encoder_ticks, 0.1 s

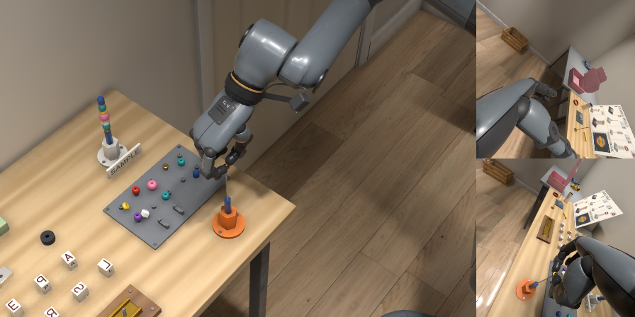R joints 81 56 -70 117 80 -59 29, 535 19 166, -5 -4 -100, 61 79 -6, 0, tips 16 36 108, 25 56 108, 6 45 64, -14 42 57. L joints -34 27 98 137 -97 88 -85, 245 505 343, 95 -18 -27, -7 -92 39, 96, tips 17 13 122, 29 -106 123, 6 -107 125, -18 -107 121. Torso joints 531. Base. Camera 293 724 1099, 19 -60 -77, -96 -30 0
2968,2688,1256,3377,2953,1378,2378,0,16,36,108,25,56,108,6,45,64,-14,42,57,1666,2361,3165,3608,944,3051,1083,96,17,13,122,29,-106,123,6,-107,125,-18,-107,121,531,0,0,2048

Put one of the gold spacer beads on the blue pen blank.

2959,2683,1253,3372,2955,1382,2375,0,18,40,105,25,53,107,6,45,64,-13,42,57,1666,2360,3165,3608,944,3051,1082,96,17,13,122,29,-106,124,6,-107,125,-18,-107,121,531,0,0,2048
